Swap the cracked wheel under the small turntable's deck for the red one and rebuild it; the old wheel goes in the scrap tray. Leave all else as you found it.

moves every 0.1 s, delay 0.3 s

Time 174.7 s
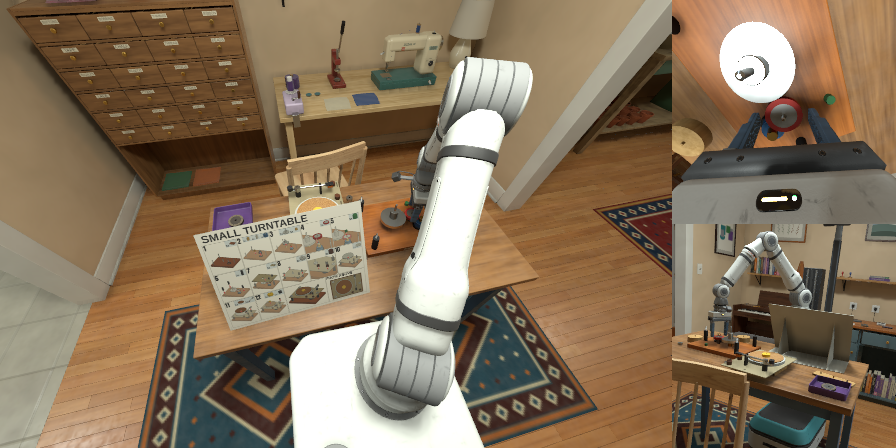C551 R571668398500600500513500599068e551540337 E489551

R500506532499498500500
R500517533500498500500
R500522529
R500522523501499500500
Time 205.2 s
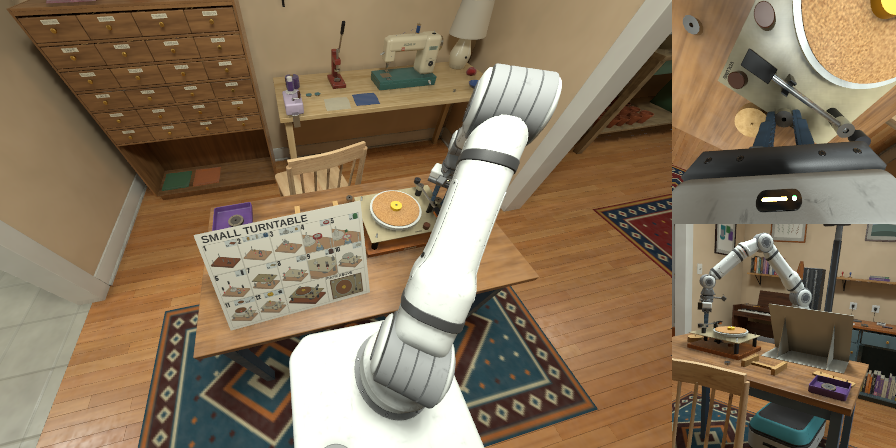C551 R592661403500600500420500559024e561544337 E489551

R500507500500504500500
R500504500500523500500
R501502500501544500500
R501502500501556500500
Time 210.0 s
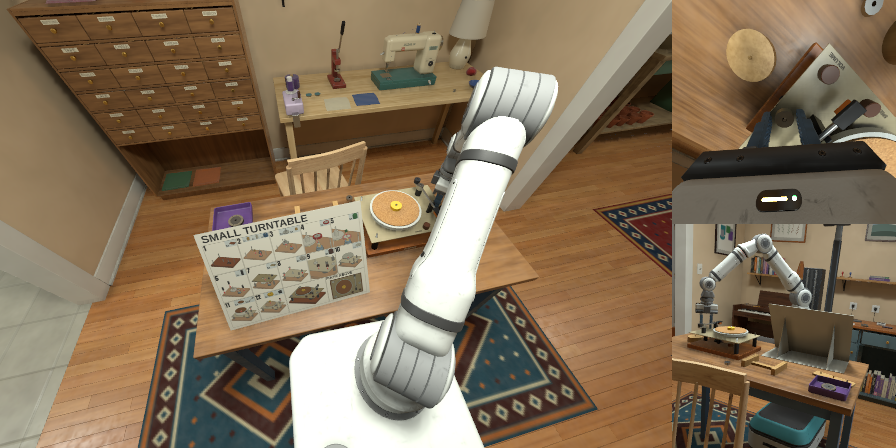C551 R592664403500600500465500406035e562545339 E489551

R500501500500438499500
R500500500500438500500
R500500499499438500500
R500501499499437500500
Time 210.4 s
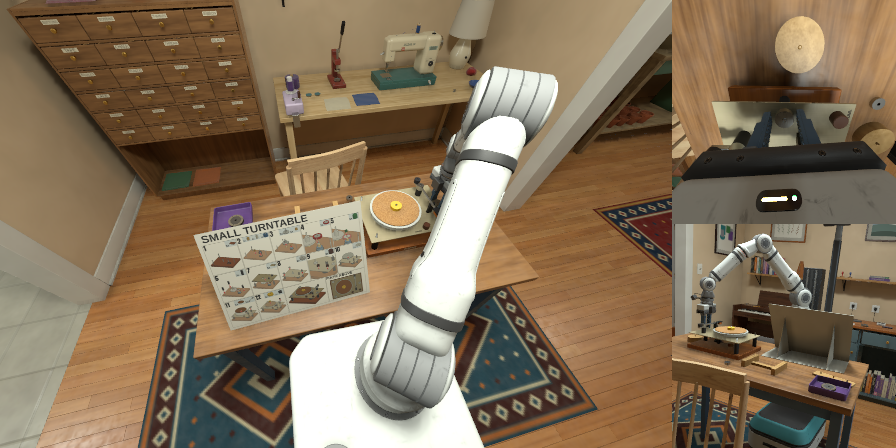C551 R592664403500600500551500414035e562545339 E489551

R500501500500437499500
R501501500500438500500
R500501500500438500500
R500501500500438500500
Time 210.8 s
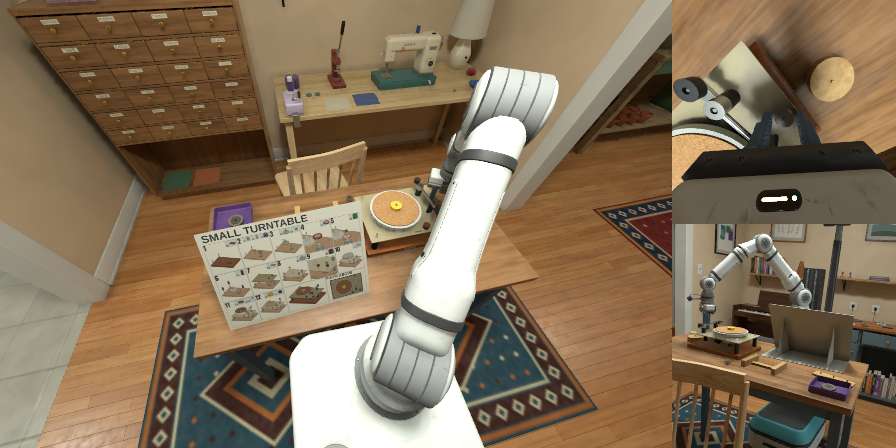C551 R592664403500600500597500476035e562545339 E489551

R500501500500438499500
R500501500500438499500
R500501500500438499500
R500501500500438500500
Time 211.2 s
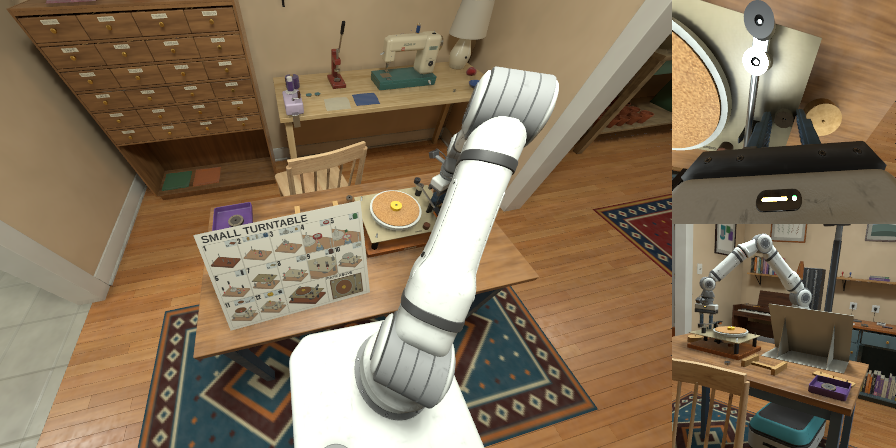C551 R592664403500600500572500569035e562545338 E489551

R500501499500438500500
R500501499500442499482
R500501500500463499500
R500500500500485500500
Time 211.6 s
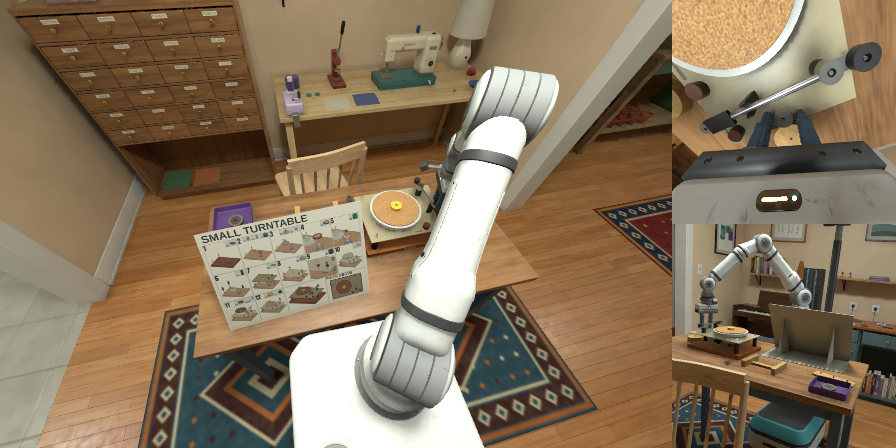C551 R592664403500600500491500600035e562545339 E489551

R500501500
hold
hold
R500501500500505500500
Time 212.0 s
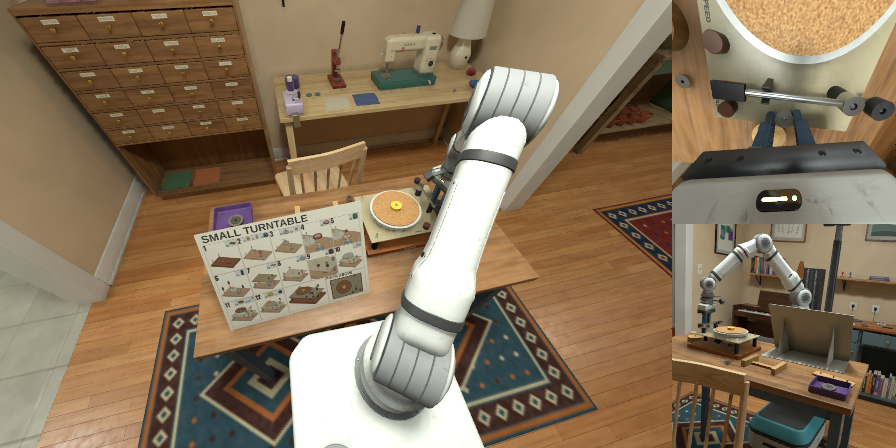C551 R592664403500600500458500591024e562545338 E489551

R500501500500525500490
R500501500500548500500
R500501500500560500500
R500501500500562500500
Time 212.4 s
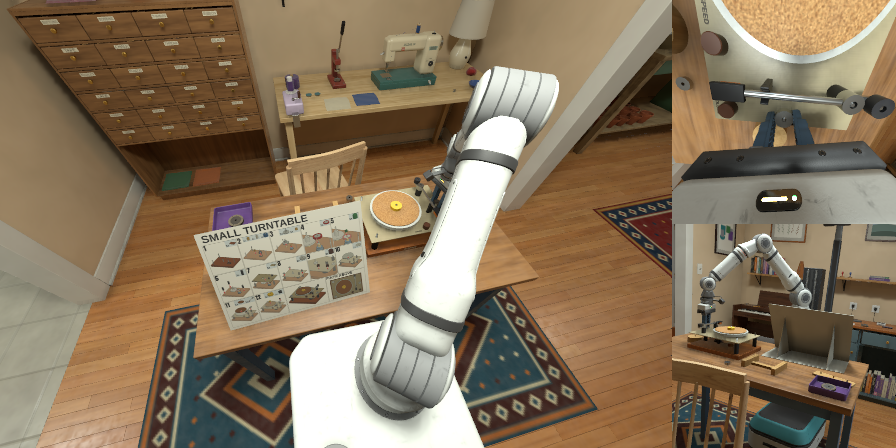C551 R592664403500600500471500596024e562545338 E489551

R500501500500562501500
R500501500501562501500
R500501500501562500500
R500501500501562500500
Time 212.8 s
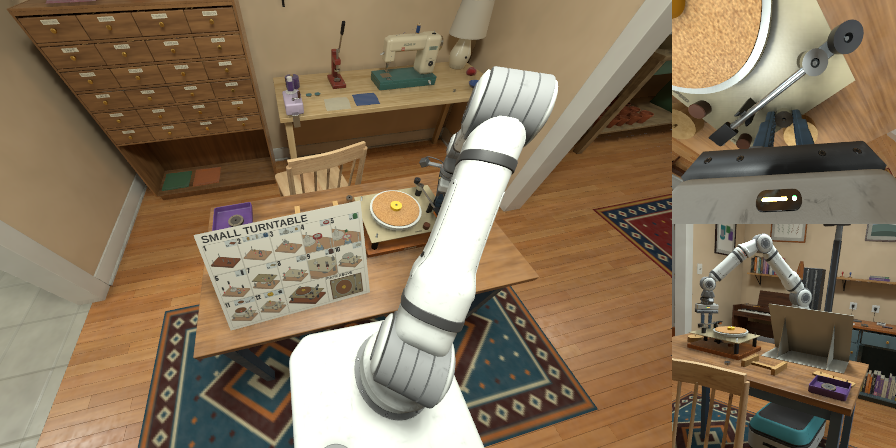C551 R592664403500600500555500583024e562545339 E489551

R500501500501562500500
R500501500501562500500
R500501500501563500500
R500501500501563500500
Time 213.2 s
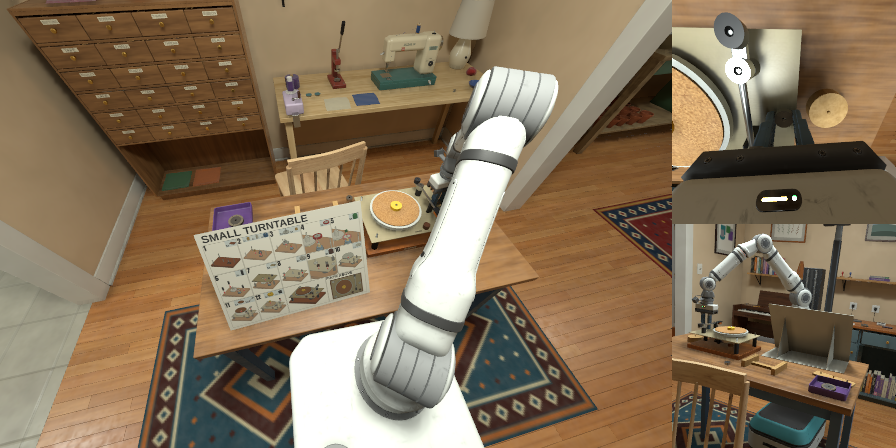C551 R592664403500600500600500509024e562545339 E489551

R500501500501562501500
R500501500501562501500
R500501500501562500500
R500501500501562500500
